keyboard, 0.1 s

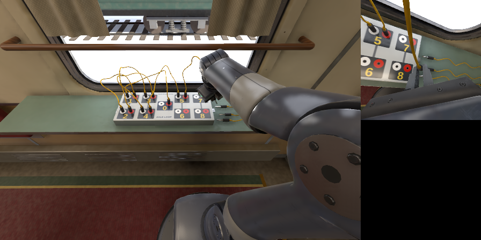R 139 397 465, 21 86 46, 80 -42 42, 13. Base. Head 0 50. Camera 521, 0 76 65, 100 0 0

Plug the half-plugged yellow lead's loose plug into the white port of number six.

> a17 f1 s4 i1 e2 j3 x12
